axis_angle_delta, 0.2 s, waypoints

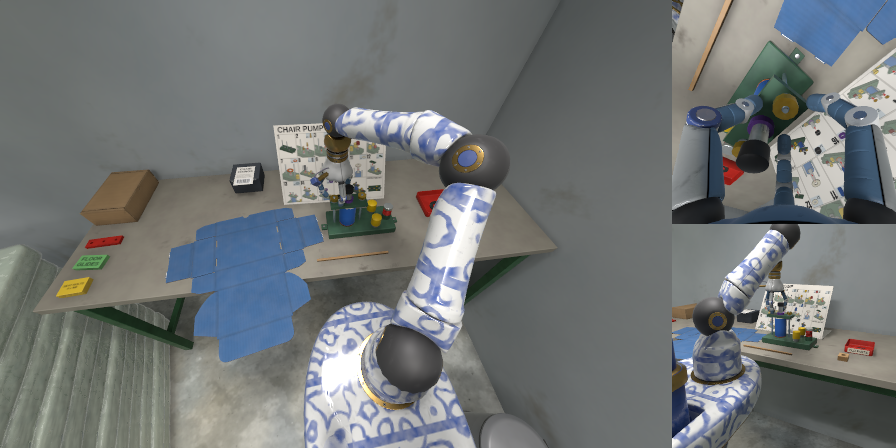R 544 42 159, 1 0 -100, 99 13 1, 56, tips 0 -35 147, 32 18 147, -31 19 147. Base. Head -10 51. Camera 15 138 679, 61 -11 -78, -17 -99 0

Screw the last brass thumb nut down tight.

position: -0.5 0.8 0.0; rotation: 0.00 0.00 1.00 9.0; gripper: 4.5; thumb: 0.0 0.6 0.0; index: -0.5 -0.3 0.0; middle: 0.5 -0.3 0.0
base: 0.0 0.0 0.0
head: -0.1 -0.1
